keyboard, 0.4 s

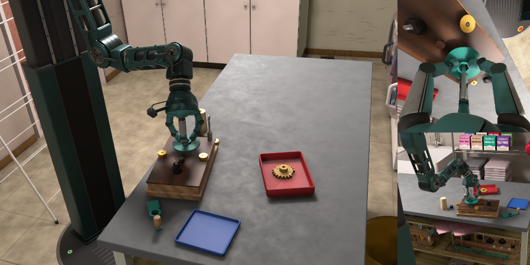R -86 660 1046, 1 100 0, 1 0 100, 24, tips 0 -20 151, 17 10 151, -18 10 151. Base. Camera 747, -4 52 85, 100 7 0

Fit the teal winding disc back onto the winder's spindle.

> f6 x15
